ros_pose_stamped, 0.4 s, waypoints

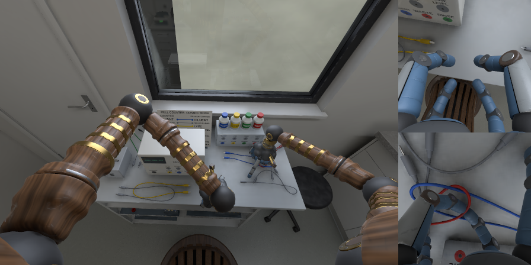R 623 -379 842, 0 0 -100, 61 79 0, 0, tips 0 -9 163, 130 0 170, 0 11 163, -133 0 167. L 398 -61 949, 42 6 -90, 73 -61 30, 56, tips 0 38 179, 38 0 179, 0 -38 179, -38 0 179. Base. Head 0 50. Camera 115 -4 1742, 64 0 -77, 0 -100 0
right_pose: {position: {x: 0.6226, y: -0.3786, z: 0.8424}, orientation: {x: 0.321, y: 0.947, z: 0.000, w: 0.001}}
right_gripper: {position: 0.0003}
right_thumb: {thumb_x: 0.0000, thumb_y: -0.0092, thumb_z: 0.1631}
right_index: {index_x: 0.1298, index_y: 0.0000, index_z: 0.1696}
right_middle: {middle_x: -0.0003, middle_y: 0.0107, middle_z: 0.1633}
right_ring: {ring_x: -0.1331, ring_y: 0.0004, ring_z: 0.1671}
left_pose: {position: {x: 0.3982, y: -0.0612, z: 0.9494}, orientation: {x: 0.873, y: 0.435, z: 0.207, w: 0.068}}
left_gripper: {position: 0.0558}
left_thumb: {thumb_x: 0.0000, thumb_y: 0.0377, thumb_z: 0.1789}
left_index: {index_x: 0.0376, index_y: -0.0001, index_z: 0.1786}
left_middle: {middle_x: 0.0000, middle_y: -0.0377, middle_z: 0.1785}
left_ring: {ring_x: -0.0377, ring_y: -0.0001, ring_z: 0.1787}
base: {forward: 0.0000, left: 0.0000, turn_left: 0.000}
head: {pan: 0.001, tilt: 0.874}

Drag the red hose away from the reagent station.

right_pose: {position: {x: 0.5916, y: -0.3563, z: 0.9014}, orientation: {x: 0.321, y: 0.947, z: 0.000, w: 0.000}}
right_gripper: {position: 0.0000}
right_thumb: {thumb_x: 0.0000, thumb_y: -0.0007, thumb_z: 0.1569}
right_index: {index_x: 0.1180, index_y: 0.0000, index_z: 0.1763}
right_middle: {middle_x: -0.0001, middle_y: -0.0027, middle_z: 0.1539}
right_ring: {ring_x: -0.1204, ring_y: 0.0004, ring_z: 0.1744}
left_pose: {position: {x: 0.3981, y: -0.0611, z: 0.9494}, orientation: {x: 0.873, y: 0.435, z: 0.207, w: 0.069}}
left_gripper: {position: 0.0560}
left_thumb: {thumb_x: 0.0000, thumb_y: 0.0382, thumb_z: 0.1794}
left_index: {index_x: 0.0377, index_y: -0.0001, index_z: 0.1786}
left_ring: {ring_x: -0.0379, ring_y: -0.0001, ring_z: 0.1784}
base: {forward: -0.0001, left: -0.0001, turn_left: 0.000}
